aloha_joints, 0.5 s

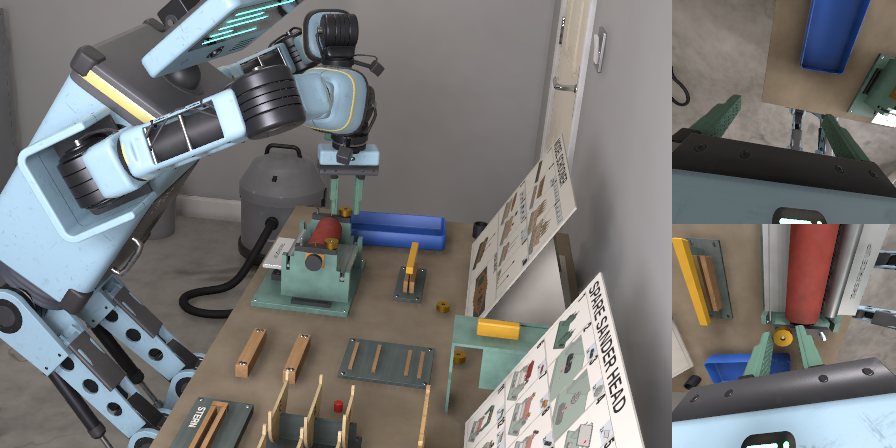R joints 152 8 -108 95 119 -75 152, 457 21 131, -1 1 -100, -96 -29 1, 32. L joints 141 63 -78 125 -66 108 -113, 385 281 211, 0 0 -100, 0 -100 0, 110. Torso joints 317. Base. Camera 699 -1559 752, -15 91 -38, 98 18 4
[2.466, 1.098, -1.357, 2.176, -1.152, 1.883, -1.980, 1.00, 2.645, 0.144, -1.885, 1.665, 2.070, -1.311, 2.654, 0.29, 0.317, 0.000, 0.000, 0.000]

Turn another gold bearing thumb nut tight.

[2.464, 1.098, -1.358, 2.176, -1.153, 1.882, -1.980, 1.00, 2.519, 0.175, -1.741, 1.662, 1.947, -1.435, 1.530, 0.29, 0.318, 0.000, 0.000, 0.000]
